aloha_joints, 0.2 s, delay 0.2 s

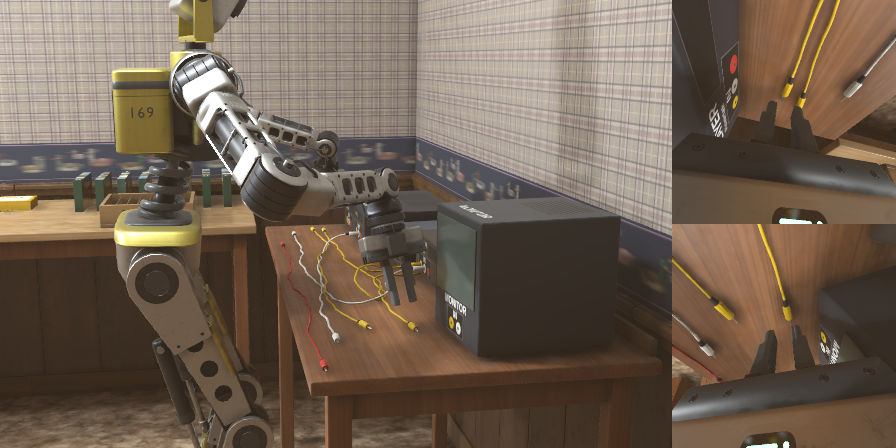R joints 28 57 -51 112 -143 92 -46, 389 -335 62, 16 -31 -94, 99 6 14, 21. L joints 30 71 -49 88 -126 77 -71, 391 527 62, 2 33 -94, -100 -2 -2, 21. Torso joints 426. Base. Camera 9 -1716 489, 18 96 -20, 98 -18 -1
[0.529, 1.242, -0.858, 1.532, -2.193, 1.340, -1.233, 0.19, 0.492, 0.995, -0.894, 1.960, -2.488, 1.606, -0.811, 0.19, 0.426, 0.000, 0.000, 0.000]

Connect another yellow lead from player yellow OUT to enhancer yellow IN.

[0.514, 1.242, -0.865, 1.528, -2.201, 1.302, -1.248, 0.19, 0.496, 0.980, -0.901, 1.928, -2.497, 1.591, -0.823, 0.15, 0.426, 0.000, 0.000, 0.000]
